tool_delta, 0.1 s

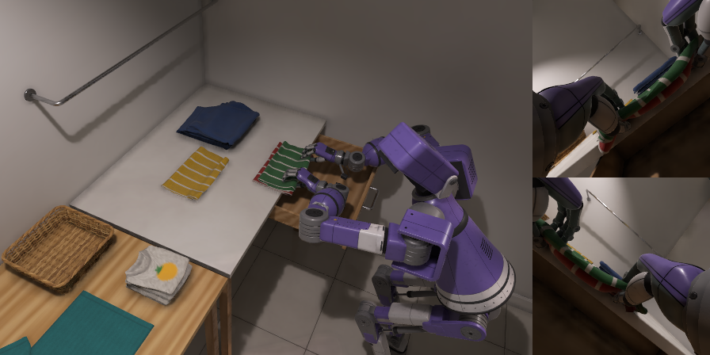R 235 1197 1396, -70 63 33, -63 -77 14, 2, tips 16 38 125, 22 56 127, 3 54 126, -12 49 123. L 160 1198 1247, -70 64 32, 52 76 -39, 21, tips 15 -29 124, 21 -64 126, 4 -65 125, -12 -65 122. Base. Camera 2032, 4 69 72, 100 -5 0

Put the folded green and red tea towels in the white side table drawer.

R501495503501500500498t504539479i497472487m502488494r501493496 L501503500500500500492t500496500i500505500m500505500r500504500 B500500500
